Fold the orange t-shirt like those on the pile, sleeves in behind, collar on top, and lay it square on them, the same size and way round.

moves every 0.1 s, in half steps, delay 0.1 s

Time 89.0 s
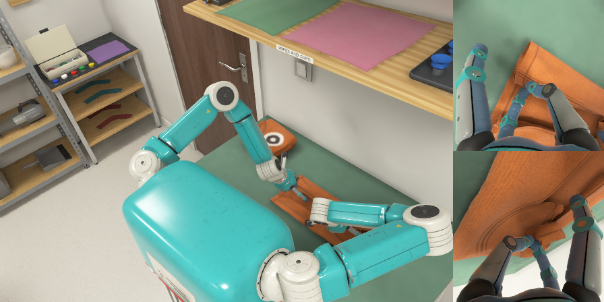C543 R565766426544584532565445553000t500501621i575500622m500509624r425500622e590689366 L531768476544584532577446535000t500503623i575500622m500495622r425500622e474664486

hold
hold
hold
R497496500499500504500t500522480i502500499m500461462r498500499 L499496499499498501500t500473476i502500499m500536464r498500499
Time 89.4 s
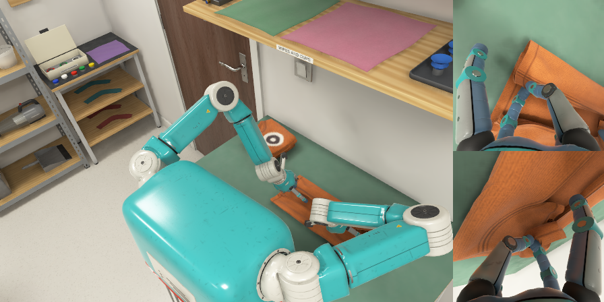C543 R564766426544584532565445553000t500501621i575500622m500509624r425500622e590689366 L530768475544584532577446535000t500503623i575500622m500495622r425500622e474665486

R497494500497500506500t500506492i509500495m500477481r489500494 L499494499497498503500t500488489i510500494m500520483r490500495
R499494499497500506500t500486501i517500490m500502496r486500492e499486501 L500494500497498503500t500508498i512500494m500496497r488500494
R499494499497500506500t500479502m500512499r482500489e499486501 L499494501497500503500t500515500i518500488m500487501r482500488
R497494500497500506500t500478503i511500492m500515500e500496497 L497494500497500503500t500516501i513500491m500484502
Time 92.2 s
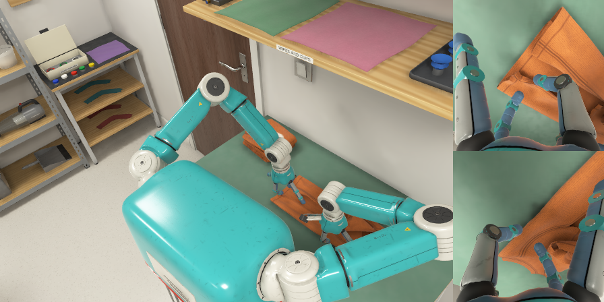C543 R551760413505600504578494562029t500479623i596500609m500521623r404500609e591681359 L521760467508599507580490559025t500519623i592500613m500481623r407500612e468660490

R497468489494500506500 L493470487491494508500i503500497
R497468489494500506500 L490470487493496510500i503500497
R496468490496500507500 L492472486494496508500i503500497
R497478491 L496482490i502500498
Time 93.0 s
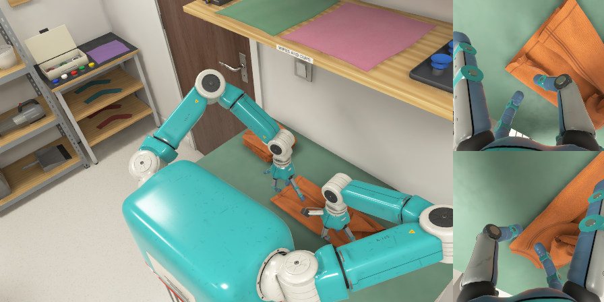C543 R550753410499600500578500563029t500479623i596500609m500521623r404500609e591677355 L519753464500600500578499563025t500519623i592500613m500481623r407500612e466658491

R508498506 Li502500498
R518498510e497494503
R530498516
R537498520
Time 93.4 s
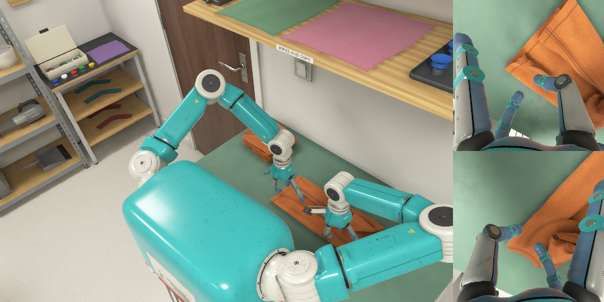C543 R553753412499600500578500563029t500479623i596500609m500521623r404500609e591676355 L519753464500600500578499563025t500519623i590500614m500481623r407500612e466658491

R542498523 L499498499
R545498526
R546498527
R545498526500500497500
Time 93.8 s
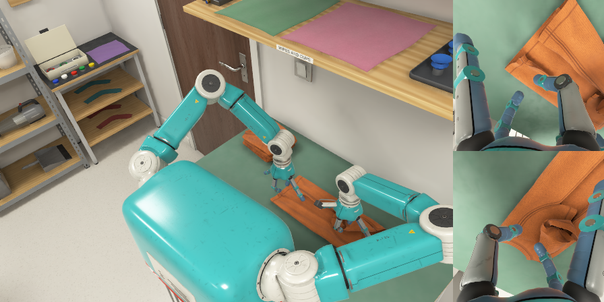C543 R564753418499600500578501562029t500479623i596500609m500521623r404500609e591677355 L519753464501600500578499563025t500519623i590500614m500481623r407500612e466658491

R542498526
R539496523
R531496517
R523498512
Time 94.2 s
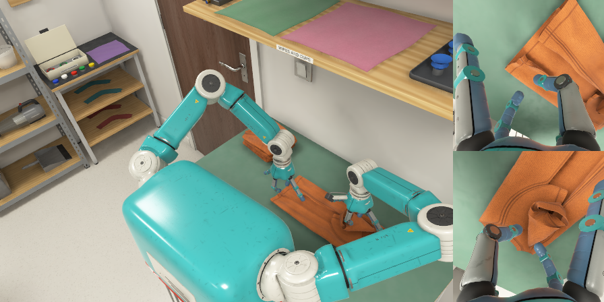C543 R572753423500600500578500562029t500479623i596500609m500521623r404500609e591678357 L519753464500600500578499563025t500519623i590500614m500481623r407500612e466658491

R513498507
hold
hold
hold
R506498506
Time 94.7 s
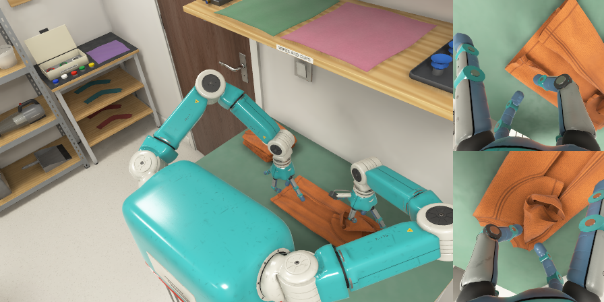C543 R574753425500600500578500562029t500479623i596500609m500521623r404500609e591678357 L519753464500600500578499563025t500519623i590500614m500481623r407500612e466658491

R515498513
R524498519
R528500523
R532500527e496502518
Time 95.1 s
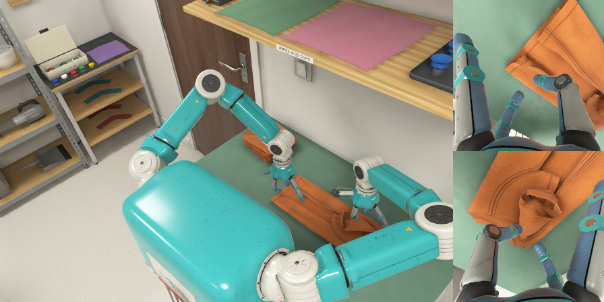C543 R577753427500600500578500562029t500479623i596500609m500521623r404500609e591679359 L519753464500600500578499563025t500519623i590500614m500481623r407500612e466658491

R537498529
R538498530
R537500529
R532500527
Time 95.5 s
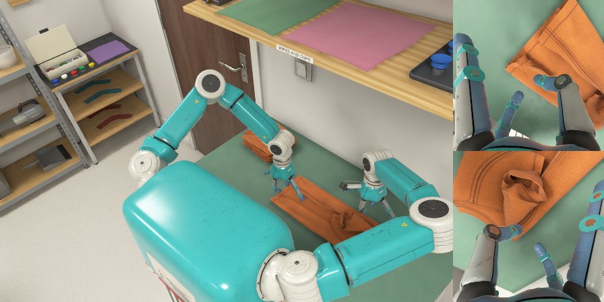C543 R586754434500600500578500562029t500479623i596500609m500521623r404500609e590681365 L519753464501600500578499563025t500519623i590500614m500481623r407500612e466658491

R531498526
R525498520
R520498514
R510498507
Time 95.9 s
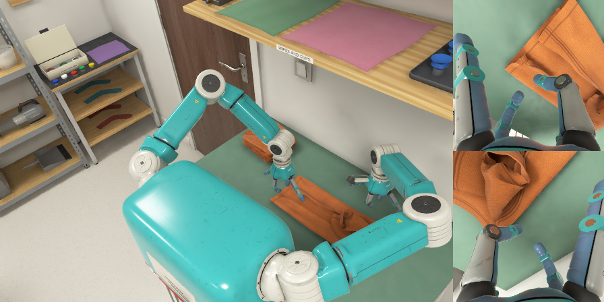C543 R592754439500600500578500562029t500479623i596500609m500521623r404500609e588684370 L519753464500600500578499563025t500519623i590500614m500481623r407500612e466658491

hold
hold
hold
R493498499500500503500t500491500m500509500
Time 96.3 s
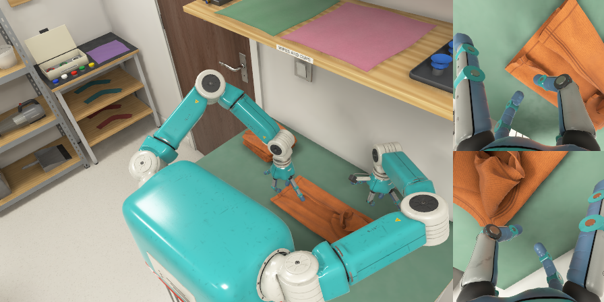C543 R593754440500600500578500562029t500479623i596500609m500521623r404500609e588684370 L519753464500600500578499563025t500519623i590500614m500481623r407500612e466658491

R486498497496500507500t500483500m500517500
R480500497493498510500t500480500m500520500
R475500497493496513500
R472504494491494514500m500508500
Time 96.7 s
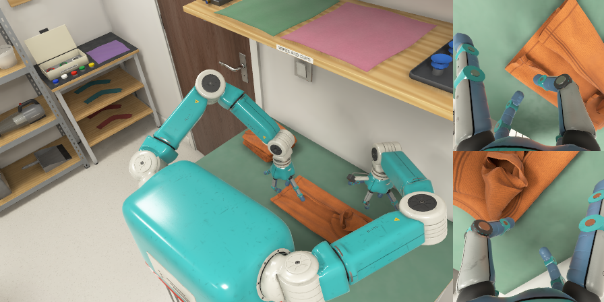C543 R589755440493600496577508563065t500460623i596500609m500538623r404500609e588685371 L519753464500600500578499563025t500519623i590500614m500481623r407500612e466658491

R469506494490494515500t500498500
R468508493490494515500
R469508491490496515500
R472510488489494517500e493510515
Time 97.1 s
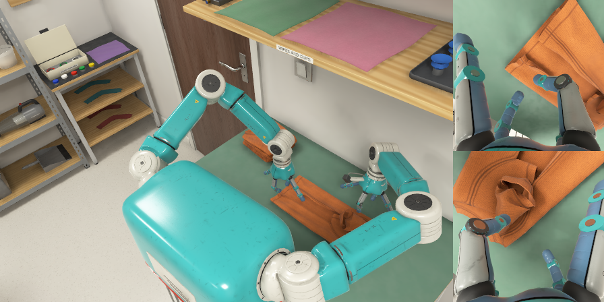C543 R583757438482598488573521565070t500458623i596500609m500541623r404500609e587688374 L519753464500600500578499563025t500519623i590500614m500481623r407500612e466658491

R475512488489494517500
R475514488491496514500
R476514487496498510500
R479512487 L499496499
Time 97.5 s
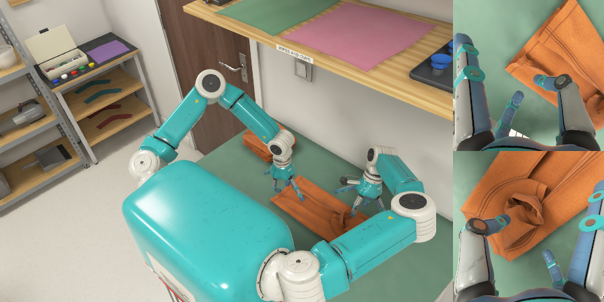C543 R578760436473594481568533566070t500458623i596500609m500541623r404500609e586690376 L519753464500600500578499563025t500519623i590500614m500481623r407500612e466658491

R483512489
R486512489
R489508491
R487504490
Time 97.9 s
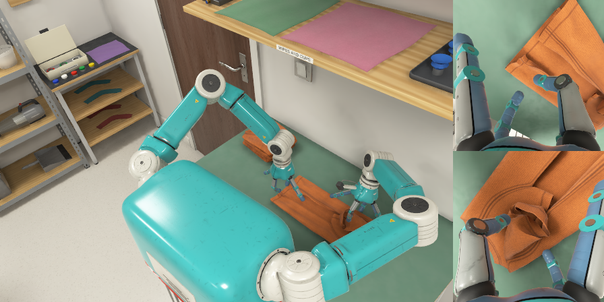C543 R575763434472594481567533566070t500458623i596500609m500541623r404500609e587692375 L519753464500600500578499563025t500519623i590500614m500481623r407500612e466658491

R485500490
R486498489
R486496489
R485496487
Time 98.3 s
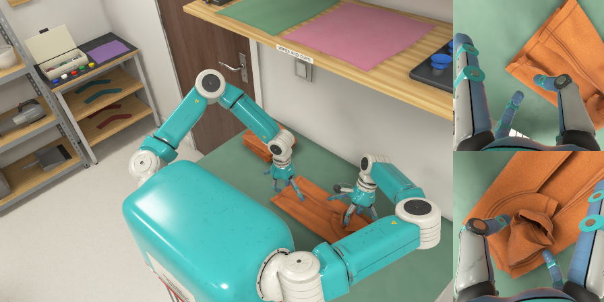C543 R572764431472594481567533566070t500458623i596500609m500541623r404500609e588692372 L519753464500600500578499563025t500519623i590500614m500481623r407500612e466658491

R485496487
R486498489
R486498489
R485498487
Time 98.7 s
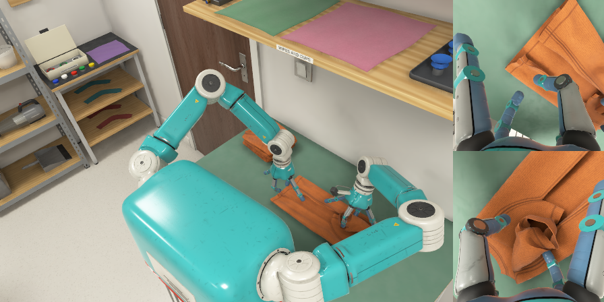C543 R568764429472594481567533566070t500458623i596500609m500541623r404500609e588691370 L519753464500600500578499563025t500519623i590500614m500481623r407500612e466658491

R485496487
R486496489
R486494489
R485494487
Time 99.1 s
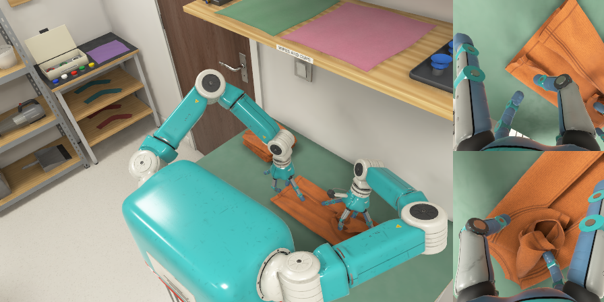C543 R566763427473594481567533566070t500458623i596500609m500541623r404500609e589691368 L519753464500600500578499563025t500519623i590500614m500481623r407500612e466658491

R485494487
R487494487
R487494487
R486494486e501488496
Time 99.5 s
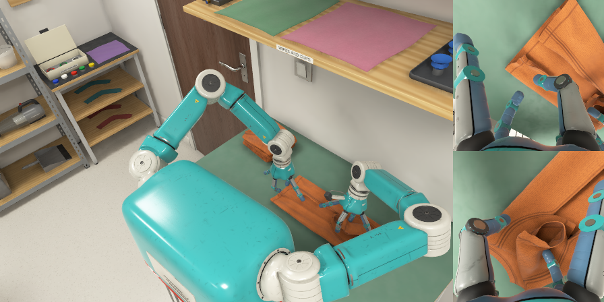C543 R563763424473594481567533566070t500458623i596500609m500541623r404500609e590690366 L519753464500600500578499563025t500519623i590500614m500481623r407500612e466658491

R486496486e501488496
R486496489e501494496
R486496489e503502492
R487496487e503500492
